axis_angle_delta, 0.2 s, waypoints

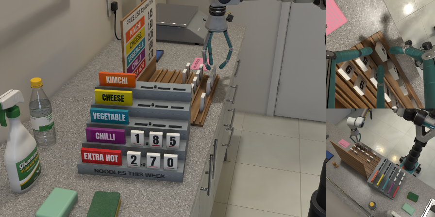R 419 -567 75, 0 0 -100, -49 87 0, 41, tips 0 -26 199, 23 14 200, -24 14 199. Base. Camera 227 921 728, 22 -84 -49, -97 -26 0

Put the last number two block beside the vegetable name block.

position: 0.1 0.0 -2.0; rotation: 0.87 0.24 -0.42 0.2; gripper: 4.1; thumb: 0.0 0.0 -0.1; index: 0.1 0.0 0.0; middle: 0.0 0.0 0.0
base: 0.0 -0.1 0.0
